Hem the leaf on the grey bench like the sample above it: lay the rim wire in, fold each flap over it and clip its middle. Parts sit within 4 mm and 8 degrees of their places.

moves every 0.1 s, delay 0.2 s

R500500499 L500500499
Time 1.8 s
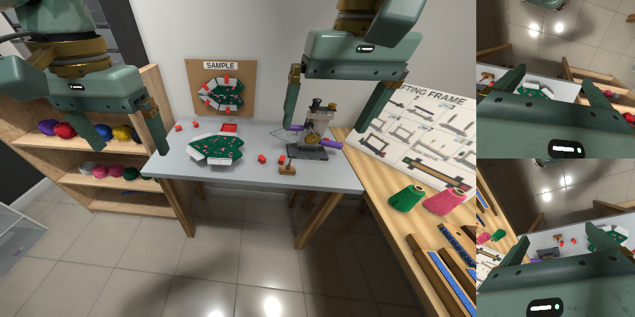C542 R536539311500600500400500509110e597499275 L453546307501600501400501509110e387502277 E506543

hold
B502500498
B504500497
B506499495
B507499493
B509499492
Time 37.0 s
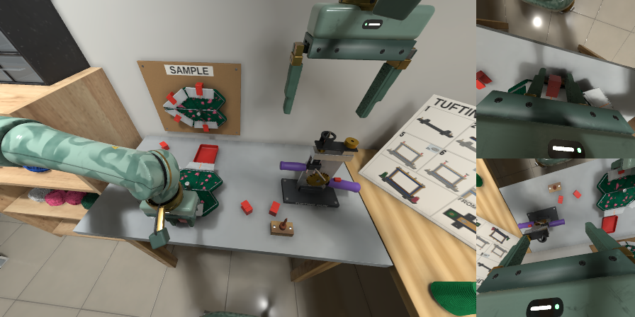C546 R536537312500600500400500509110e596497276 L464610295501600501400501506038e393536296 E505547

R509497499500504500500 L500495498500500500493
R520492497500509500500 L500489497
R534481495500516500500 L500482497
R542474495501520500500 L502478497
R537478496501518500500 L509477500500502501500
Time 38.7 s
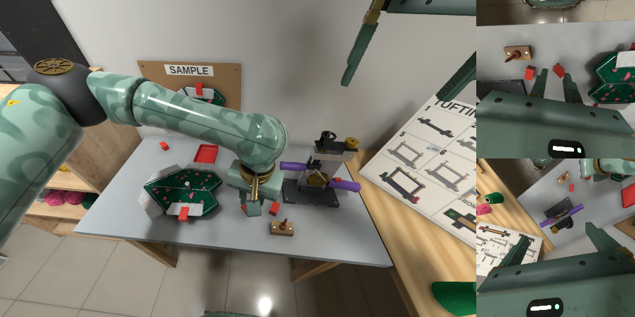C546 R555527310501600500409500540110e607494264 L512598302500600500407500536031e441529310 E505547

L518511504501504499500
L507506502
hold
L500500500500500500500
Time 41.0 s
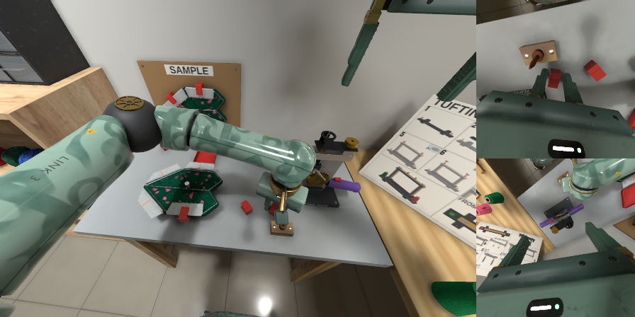C546 R556527310500600500409500540110e607494264 L527613304500600500411500547031e456541309 E505547

hold
hold
L500499499500501500469
hold
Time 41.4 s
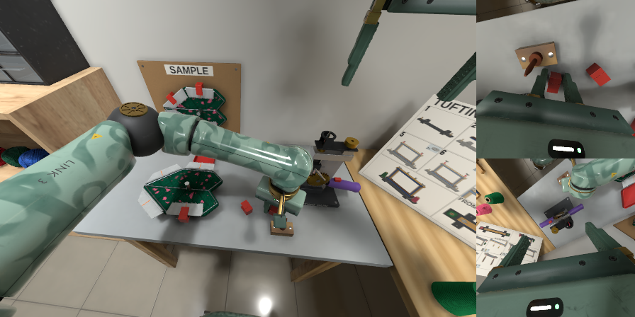C546 R556527310500600500409500540110e607494264 L527616304501600500411501546031e456544309 E505547

hold
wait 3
L500495500
L500490500
L500484499
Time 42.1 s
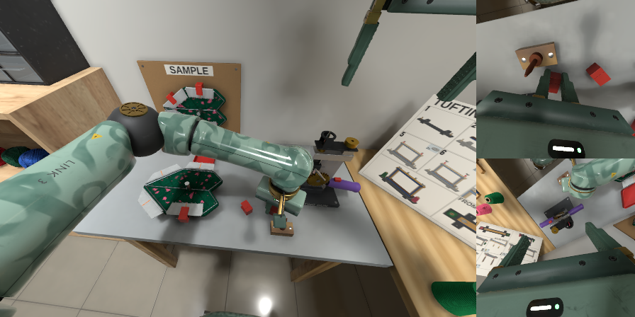C546 R556527310500600500409500540110e607494264 L527616304500600500412501547021e456544309 E505547

L498480500500501500500
L491476503500507500500e488489502
L481472505500514500500
L472467508500521500500
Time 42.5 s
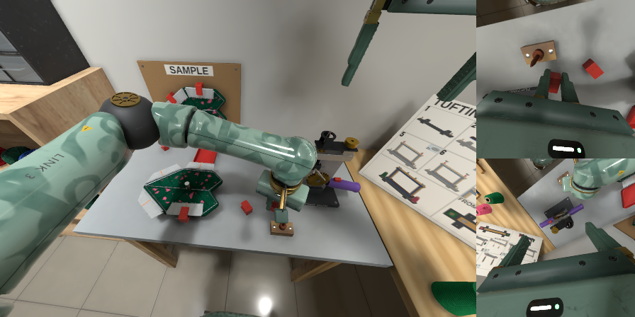C546 R556527310500600500409500540110e607494264 L526609304501600500413501549021e455540309 E505547

L465462510500526500500
L458459512500529501500
L453459513500531501500
L450461515500532501500
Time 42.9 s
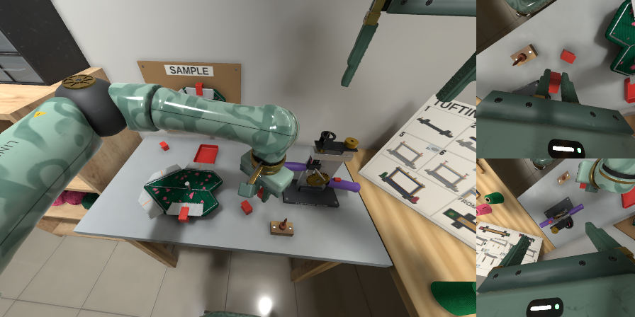C546 R556527310500600500409500540110e607494264 L514594308502600500433501574021e442534311 E505547

L449464515499531501500e452492491
L447467516499531501500e452497488
L446470516500531501500e456499486
L445475516500531501500e458502484
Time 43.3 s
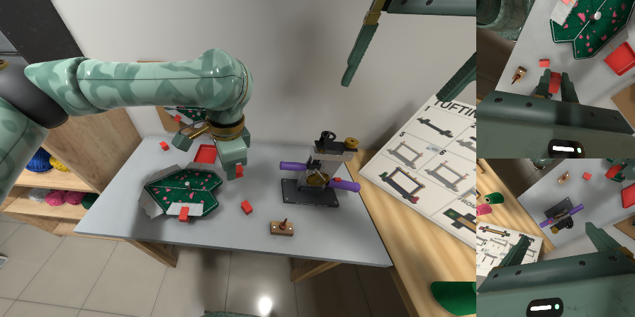C546 R556527310500600500409500540110e607494264 L493578314502600500473500596021e422528308 E505547

L444482517500531501500
L444491517500530501500
L445500516500529501500
L449512515500527501500
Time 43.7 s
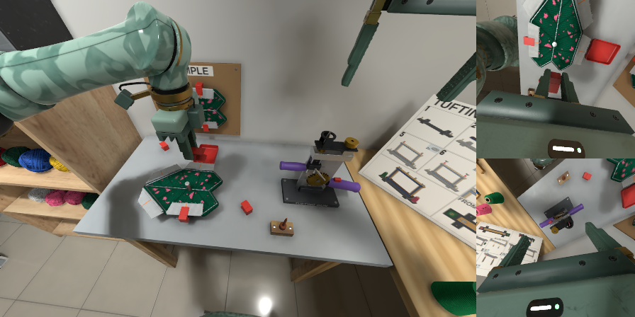C546 R556527310500600500409500540110e607494264 L469569322502600500518500598021e403529301 E505547

L455522514500526501500
L462532511500526501500
L469539509500526501500e486539485
L477544506500525501500
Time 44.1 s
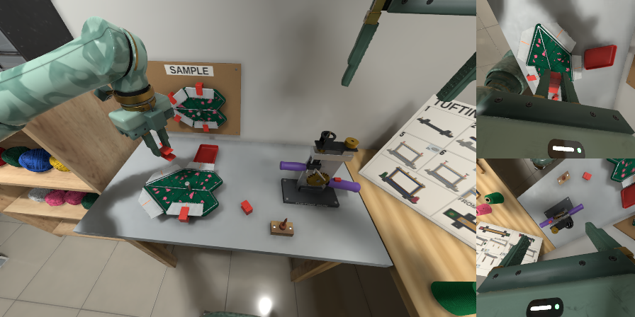C546 R556527310500600500409500540110e607494264 L449575328501600500555499584021e389538293 E505547

L483545505501523501500
L490535503501518500500
L495523501500513500500
L498512500
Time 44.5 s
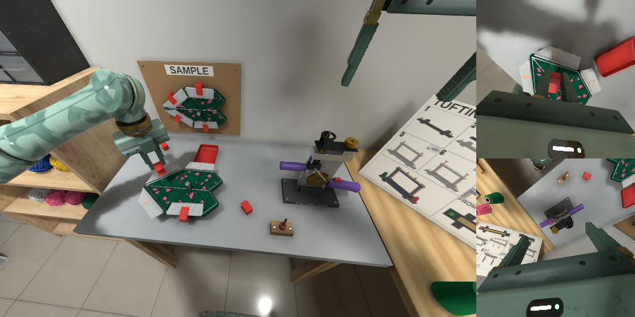C546 R556527310500600500409500540110e607494264 L440593331501600500580500560021e385554287 E505547

L500504500500502500500
hold
hold
hold
